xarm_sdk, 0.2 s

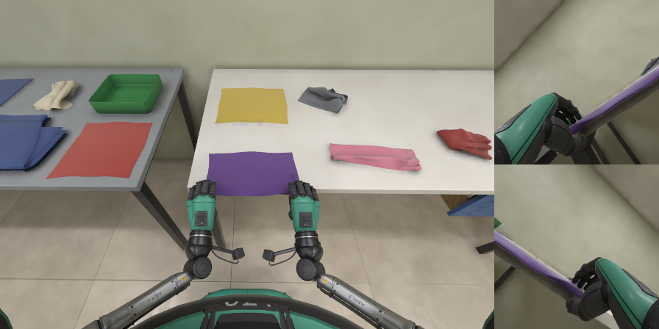R 427 -140 799, 86 0 -51, 51 0 86, 29, tips 15 24 124, 21 70 125, 4 68 125, -12 68 122, -28 72 109. L 432 109 798, 87 0 -50, -50 0 -87, 28, tips 15 -25 124, 21 -68 125, 4 -68 125, -13 -70 121, -28 -69 109. Base. Head 0 49. Camera 104 0 1359, 61 0 -79, 0 -100 0
right.set_servo_cartesian([427.0, -140.0, 799.1, 120.5, -0.1, 90.0])
right.set_gripper_position(260)
right.move_thumb(15.2, 24.4, 124.3)
right.move_index(20.8, 69.6, 125.2)
right.move_middle(4.1, 67.9, 125.3)
right.move_ring(-12.5, 68.2, 121.7)
right.move_little(-27.8, 72.0, 109.5)
left.set_servo_cartesian([431.7, 108.7, 797.8, -119.7, -0.1, -89.7])
left.set_gripper_position(246)
left.move_thumb(15.3, -24.9, 124.4)
left.move_index(20.8, -67.8, 125.5)
left.move_middle(4.2, -67.6, 125.3)
left.move_ring(-12.9, -69.6, 121.2)
left.move_little(-27.7, -69.2, 109.0)
base.move(0.0, 0.0, 0.0)
head.move(0.1, 48.7)

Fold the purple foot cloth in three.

right.set_servo_cartesian([425.5, -140.1, 803.2, 120.5, 0.0, 90.0])
right.set_gripper_position(191)
right.move_thumb(15.2, 28.5, 124.3)
right.move_index(20.8, 65.5, 125.2)
right.move_middle(4.1, 62.9, 125.3)
right.move_ring(-12.5, 63.2, 121.7)
right.move_little(-27.8, 67.0, 109.5)
left.set_servo_cartesian([430.5, 108.6, 802.5, -119.7, -0.1, -89.7])
left.set_gripper_position(173)
left.move_thumb(15.3, -29.0, 124.4)
left.move_index(20.7, -62.8, 125.5)
left.move_middle(4.2, -62.6, 125.3)
left.move_ring(-12.9, -65.6, 121.2)
left.move_little(-27.7, -64.1, 109.0)
base.move(0.0, 0.2, 0.0)
